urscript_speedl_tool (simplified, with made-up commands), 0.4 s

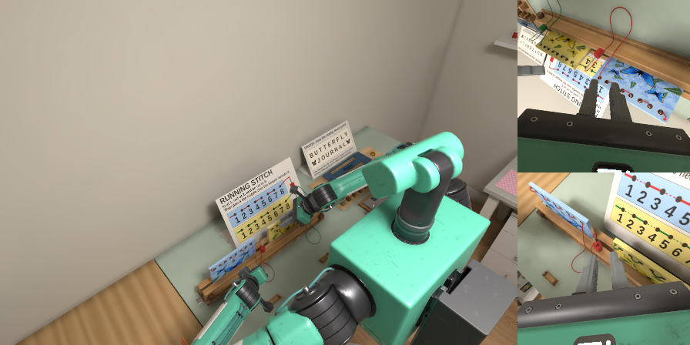R 45 1060 897, -70 71 5, 7 0 100, 18. L -70 1083 698, 8 60 80, -84 47 -27, 18. Base. Camera 1279, -3 66 75, 100 5 0

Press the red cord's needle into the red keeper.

right: speedl(in_tool([0.005, 0.022, -0.085, 0.00, 0.00, 0.00]), a=5)
right: rq_move(213)
left: speedl(in_tool([0.000, 0.000, 0.000, 0.00, 0.00, 0.00]), a=5)
left: rq_move(214)
set_base([0.000, 0.000, 0.000])
